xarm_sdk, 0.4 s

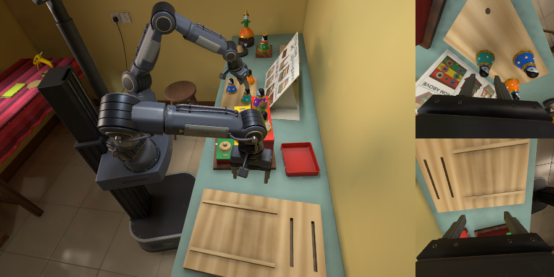R 469 -409 1022, 0 1 -100, -93 36 0, 86. L 583 204 940, 31 14 -94, -41 91 0, 42. Base. Camera 361 -833 1670, -1 69 -72, 99 -11 -12
right.set_servo_cartesian([468.9, -409.3, 1021.8, 179.9, 0.4, -111.3])
right.set_gripper_position(666)
left.set_servo_cartesian([583.1, 204.1, 940.1, -179.8, 20.0, -155.5])
left.set_gripper_position(326)
base.move(0.0, 0.0, 0.0)

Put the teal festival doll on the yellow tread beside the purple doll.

right.set_servo_cartesian([469.3, -409.1, 1021.7, 180.0, 0.4, -111.3])
left.set_servo_cartesian([589.5, 207.0, 923.8, -179.8, 20.0, -155.0])
left.set_gripper_position(279)
